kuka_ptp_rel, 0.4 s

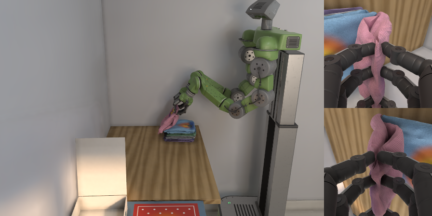R joints 1 -21 49 94 150 108 -35, 550 -184 211, 56 7 -83, -83 0 -56, 0, tips 18 -9 144, 18 6 143, -18 9 144, -18 -9 144. L joints -36 -5 46 79 20 -105 -117, 550 -71 212, 55 -13 -82, 83 0 56, 2, tips 20 9 144, 18 -9 144, -18 -10 144, -18 9 144. Torso joints 788. Base. Camera 535 1842 910, 6 -94 -33, -100 -6 -1

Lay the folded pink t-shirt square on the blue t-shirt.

R: PTP_REL {A1 0.02, A2 -2.15, A3 -0.99, A4 2.08, A5 0.85, A6 -1.94, A7 1.01}
L: PTP_REL {A1 -1.06, A2 -2.00, A3 -0.35, A4 1.49, A5 -1.52, A6 1.13, A7 0.58}
L: GRIP(0.0)
